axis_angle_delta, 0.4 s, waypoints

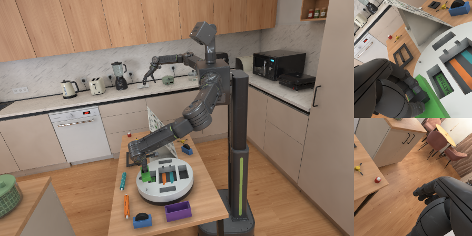R 537 -524 1226, 0 0 -100, 86 51 0, 81, tips 13 -10 103, 18 89 104, 3 90 105, -11 90 102, -24 88 86. L 446 421 1028, 0 0 -100, -27 96 0, 10, tips 13 -28 104, 20 -50 105, 6 -50 105, -9 -36 47, -18 -35 43. Base. Camera 186 1238 1661, 8 -91 -41, -99 -4 -11

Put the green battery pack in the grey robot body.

right position: 0.0 -0.1 0.0
left position: -0.5 -8.4 -6.8; rotation: 0.12 0.05 -0.99 6.2; gripper: 0.0; thumb: 0.0 -1.1 -0.4; index: -0.1 0.4 -0.1; middle: -0.1 0.7 -0.3; ring: 0.0 0.0 0.0; little: 0.0 0.0 0.0
base: 0.0 0.0 0.0
